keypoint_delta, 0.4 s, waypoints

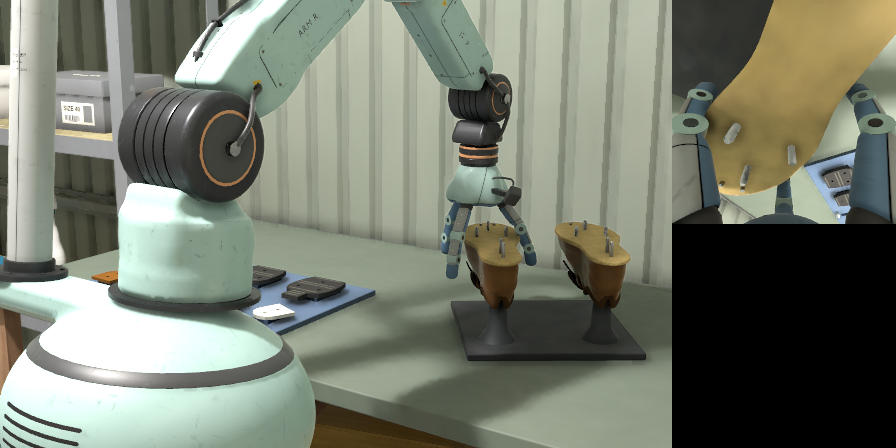R 214 405 1493, -1 100 0, -100 -1 5, 142, tips 0 -85 145, 71 41 147, -71 41 147. Base. Camera 1295, 0 23 97, 100 1 0

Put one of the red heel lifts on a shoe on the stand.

R475497489504497504503503495t500510504i500500500m500500500 B500500500
